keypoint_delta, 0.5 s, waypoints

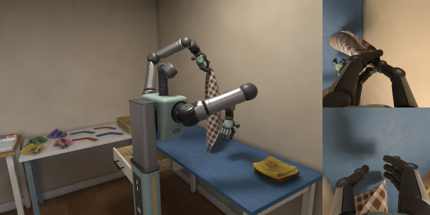R 462 558 1456, -1 100 2, -85 0 -52, 35, tips 0 -27 145, 23 25 147, 0 26 147, -23 25 146. L 364 63 1696, 55 77 33, 65 -64 40, 0, tips 0 -1 140, 23 6 141, 0 -13 149, -23 4 142. Base. Camera 1559, -1 21 98, 100 5 0

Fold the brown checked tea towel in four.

R500500500504500503496500498t500500500i500500500m500500500r500500500 L505485494505495501506496502t500488493i500500500m500520492r500502499 B500500500
